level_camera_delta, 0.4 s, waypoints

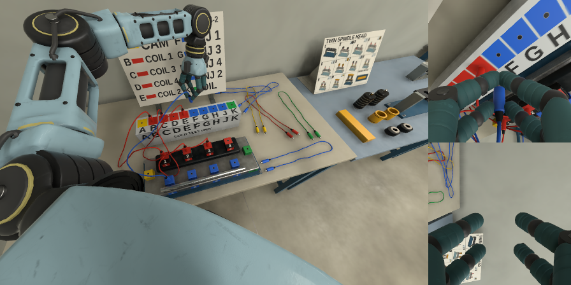R 453 155 226, -33 21 92, -16 -97 17, 30, tips 19 -23 131, 19 23 131, -19 23 131, -19 -23 131. L -84 375 456, -15 96 -24, 88 2 -48, 0, tips 19 5 130, 19 -6 130, -19 -12 131, -19 12 131. Base. Head 25 58. Camera 1392, 0 85 53, 100 0 0

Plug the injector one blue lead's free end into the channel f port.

R499500500500500500499t500500499i500500500m500500500r500500500 L505517504500501498500t500491495i500514492m500518491r500482491 B500500500
